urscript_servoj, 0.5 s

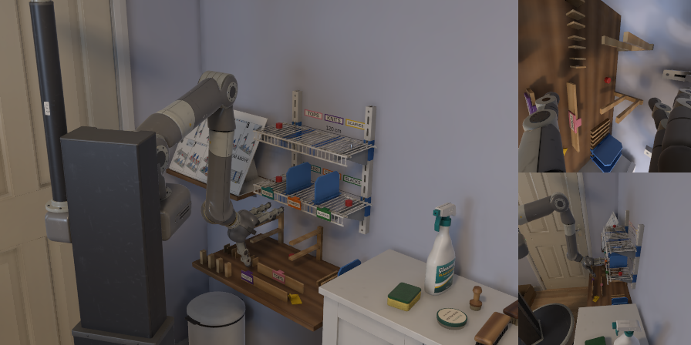R joints 14 70 3 115 31 -63 19, 629 -158 135, 68 -32 -66, 56 -35 75, 152, tips 0 -93 176, 30 122 159, 0 90 178, -30 125 157. Torso joints 930. Base. Camera -1366 -697 1131, 91 25 -34, 26 -97 0
servoj([0.2357, 1.2201, 0.0516, 1.9985, 0.5459, -1.0996, 0.3332])
rq_move(0)
set_thumb([0.000, -0.093, 0.176])
set_index([0.030, 0.122, 0.159])
set_middle([0.000, 0.090, 0.178])
set_ring([-0.030, 0.125, 0.157])
set_torso([0.930])
set_base([0.000, 0.000, 0.0000])

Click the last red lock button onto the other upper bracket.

servoj([0.2489, 1.3551, 0.0700, 1.7595, 0.7525, -1.2670, 0.4454])
set_thumb([0.000, -0.092, 0.176])
set_index([0.030, 0.126, 0.156])
set_base([0.000, 0.000, -0.0001])
